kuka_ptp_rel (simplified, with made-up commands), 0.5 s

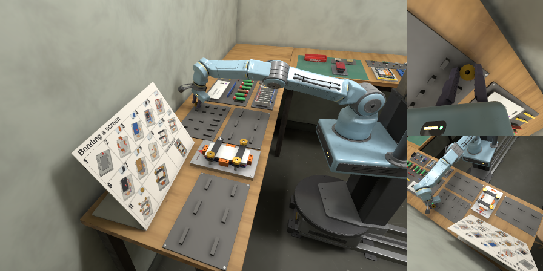R joints -8 71 -45 35 19 78 96, 827 -47 28, 28 -9 -96, 69 -68 27, 29. Torso joints 426. Base. Camera 582 1012 619, 15 -79 -60, -99 -17 -3

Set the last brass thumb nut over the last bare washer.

PTP_REL {A1 0.41, A2 -1.10, A3 -0.28, A4 -2.11, A5 -1.62, A6 3.40, A7 -0.77}
GRIP(19.1)
